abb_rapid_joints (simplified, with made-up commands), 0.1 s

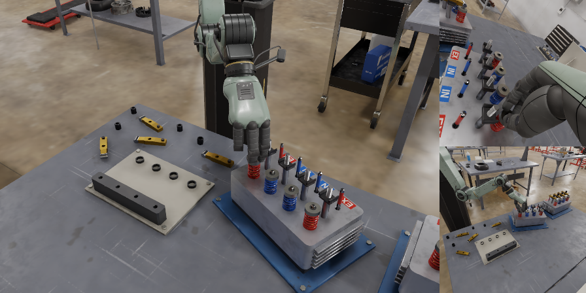R joints -40 15 106 -1 -80 5, 525 390 171, 4 7 -100, 82 57 8, 4, tips 19 45 148, 31 68 150, 8 67 149, -13 49 80. Torso joints 758. Base. Camera 1146 661 703, -69 -40 -61, -50 87 -1
MoveAbsJ [-39.6,15.3,106.3,-1.4,-80.4,5.0], v10, fine, tool0;
g_MoveTo 3.6;
Set_thumb [19.3,44.6,148.5];
Set_index [30.7,67.5,150.4];
Set_middle [7.8,67.1,148.7];
Set_ring [-13.4,48.5,80.0];
Set_torso [758.4];
Set_base [0.0,0.0,0.0];

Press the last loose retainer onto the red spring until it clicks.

MoveAbsJ [-39.5,15.4,106.3,-1.3,-81.5,5.0], v80, fine, tool0;
g_MoveTo 3.9;
Set_thumb [19.4,44.5,148.8];
Set_middle [8.2,67.9,150.5];
Set_ring [-13.3,48.5,80.6];
Set_torso [756.9];
Set_base [0.1,0.0,0.0];
